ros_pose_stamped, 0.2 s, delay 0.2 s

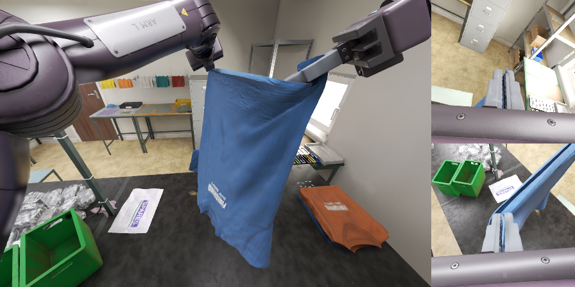R 411 -133 788, 31 73 -61, 92 -39 0, 3. L 780 30 787, 92 -5 -39, 12 -91 39, 3. Base. Head 0 32. Camera 147 -1 830, 85 0 -53, 0 -100 0
right_pose: {position: {x: 0.4110, y: -0.1326, z: 0.7878}, orientation: {x: -0.749, y: -0.496, z: -0.367, w: 0.242}}
right_gripper: {position: 0.0033}
left_pose: {position: {x: 0.7805, y: 0.0302, z: 0.7868}, orientation: {x: 0.819, y: 0.158, z: 0.535, w: 0.134}}
left_gripper: {position: 0.0027}
base: {forward: 0.0000, left: 0.0000, turn_left: 0.000}
head: {pan: 0.001, tilt: 0.560}

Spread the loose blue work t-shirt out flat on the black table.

right_pose: {position: {x: 0.4087, y: -0.1331, z: 0.7882}, orientation: {x: -0.749, y: -0.499, z: -0.363, w: 0.243}}
right_gripper: {position: 0.0000}
left_pose: {position: {x: 0.7827, y: 0.0305, z: 0.7839}, orientation: {x: 0.819, y: 0.159, z: 0.535, w: 0.134}}
left_gripper: {position: 0.0000}
base: {forward: 0.0067, left: -0.0928, turn_left: -0.088}
head: {pan: 0.001, tilt: 0.562}
